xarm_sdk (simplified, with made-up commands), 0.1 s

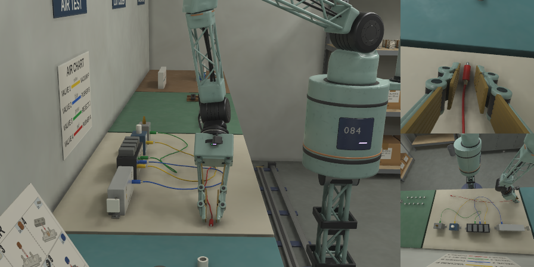R 493 -524 879, 67 -5 -74, -8 -100 0, 27. Base. Camera 1775 -593 1484, -96 2 -27, 2 100 2
arm.set_servo_cartesian([493.3, -524.2, 878.5, -179.9, -42.2, -4.4])
arm.set_gripper_position(132)
base.move(0.0, 0.0, 0.0)

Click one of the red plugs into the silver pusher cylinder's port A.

arm.set_servo_cartesian([493.6, -524.1, 877.5, -179.8, -42.3, -4.4])
arm.set_gripper_position(1)
base.move(0.1, -0.1, 0.0)
